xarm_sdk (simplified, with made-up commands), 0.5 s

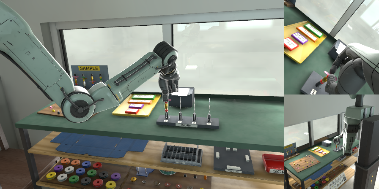R 570 -334 105, 5 1 -100, 99 11 5, 0, tips 22 44 129, 25 66 131, 8 53 80, -14 50 72. Base. Camera -364 -591 466, 88 35 -32, 35 -94 -6
arm.set_servo_cartesian([570.4, -333.9, 104.5, 176.9, -0.3, 96.5])
arm.set_gripper_position(0)
arm.move_thumb(22.3, 43.6, 129.2)
arm.move_index(24.8, 65.6, 131.4)
arm.move_middle(8.4, 52.8, 79.7)
arm.move_ring(-13.7, 49.7, 71.5)
base.move(0.0, 0.0, 0.0)

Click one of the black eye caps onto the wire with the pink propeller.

arm.set_servo_cartesian([570.3, -334.1, 104.1, 176.9, -0.2, 96.5])
arm.set_gripper_position(48)
arm.move_thumb(22.3, 37.7, 129.3)
arm.move_index(23.7, 74.7, 130.3)
arm.move_middle(8.4, 52.7, 87.1)
arm.move_ring(-13.7, 48.7, 77.9)
